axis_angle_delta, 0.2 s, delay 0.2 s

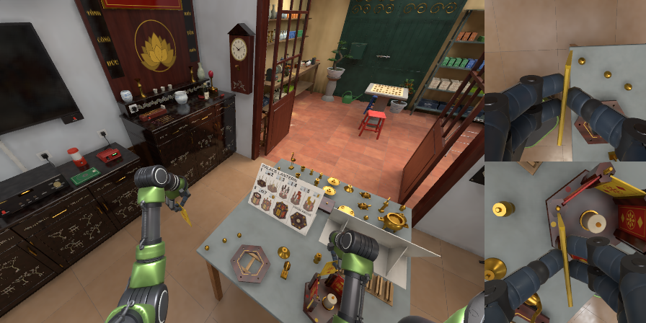R 423 -419 1071, -7 -15 -99, -100 -5 8, 0, tips 0 -8 145, 12 8 146, -12 8 146. L 651 191 1216, 10 10 -99, 65 -76 -1, 0, tips 0 8 145, 12 -8 146, -12 -8 146. Base. Head -6 38. Camera 120 -10 1841, 78 -9 -61, -11 -99 0

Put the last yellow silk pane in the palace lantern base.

right position: 0.0 0.0 -0.8; thumb: 0.0 1.4 -0.6; index: 0.0 -1.3 -0.6; middle: 0.0 -1.3 -0.6
left position: 0.0 0.0 0.0; thumb: 0.0 -1.2 -0.6; index: 0.0 1.4 -0.7; middle: 0.0 1.4 -0.7
base: 0.0 0.0 0.0
